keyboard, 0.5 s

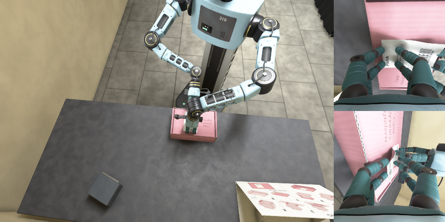R 118 952 505, -11 49 -86, -6 -87 -49, 29, tips 17 -8 132, 19 37 133, -19 35 132, -19 -11 133. L 105 962 409, -1 100 -3, 12 3 99, 21, tips 19 20 132, 19 -17 131, -19 -17 132, -19 20 132. Base. Camera 1807, -2 88 47, 100 3 0

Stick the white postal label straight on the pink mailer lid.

R> z4 thumb 3 4 -2 index 0 4 -1 middle 0 6 0 ring 0 4 -2 L> s1 x16 thumb 0 -7 -2 index 0 5 -1 middle 0 6 -2 ring 0 -8 -2
